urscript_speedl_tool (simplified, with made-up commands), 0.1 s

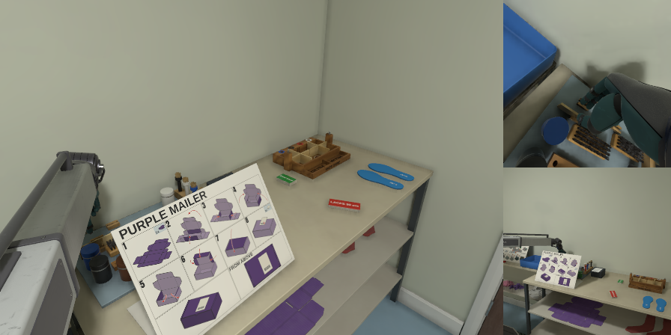R -481 570 746, 12 98 -14, -66 18 72, 17, tips 15 32 122, 24 64 123, 6 63 123, -9 31 79, -18 32 71. Base. Camera 675, -1 46 89, 100 2 0

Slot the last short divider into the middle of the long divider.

speedl(in_tool([-0.002, 0.010, 0.044, 0.00, 0.00, 0.00]), a=5)
rq_move(208)
set_thumb([0.000, 0.000, 0.000])
set_index([0.000, 0.000, 0.000])
set_middle([0.000, 0.000, 0.000])
set_ring([0.000, 0.000, 0.000])
set_little([0.000, 0.000, 0.000])
set_base([0.000, 0.000, 0.00])
